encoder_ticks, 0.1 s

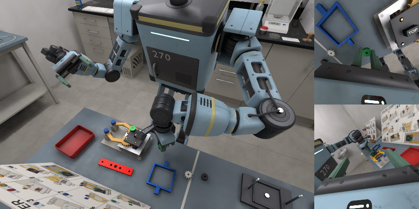R joints 30 22 30 114 -70 98 -23, 401 -288 231, 25 97 -7, 88 -26 -40, 110. L joints 90 34 -82 109 -106 93 34, 435 127 55, 0 0 -100, -63 -77 0, 23. Torso joints 468. Base. Camera 750 276 618, -63 -34 -70, -48 88 1
2390,2297,2385,3340,1249,3165,1787,110,3072,2433,1114,3285,847,3103,2436,23,468,0,0,2048

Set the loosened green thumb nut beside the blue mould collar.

2390,2297,2385,3340,1249,3165,1787,110,3051,2431,1091,3270,819,3071,2350,0,468,0,0,2048
